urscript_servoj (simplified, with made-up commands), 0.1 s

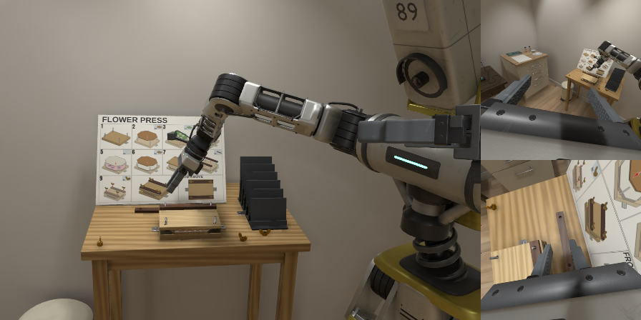R joints 108 37 116 83 105 62 -108, 306 -694 88, 50 -20 -85, -37 -93 0, 34. L joints 56 44 4 108 -68 86 -26, 410 202 473, 32 -93 -20, -94 -29 -20, 110. Torso joints 399. Base. Camera 787 512 576, -49 -82 -29, -86 50 5
right: servoj([1.8907, 0.6437, 2.0175, 1.4485, 1.8312, 1.0737, -1.8824])
right: rq_move(177)
left: servoj([0.9709, 0.7704, 0.0649, 1.8843, -1.1939, 1.4933, -0.4485])
left: rq_move(0)
set_torso([0.399])
set_base([0.000, 0.000, 0.0000])

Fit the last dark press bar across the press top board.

right: servoj([1.7982, 0.6691, 2.0820, 1.3170, 1.8024, 1.0166, -1.7701])
left: servoj([0.9697, 0.7706, 0.0657, 1.8841, -1.1936, 1.4935, -0.4491])
set_base([0.000, 0.000, 0.0002])
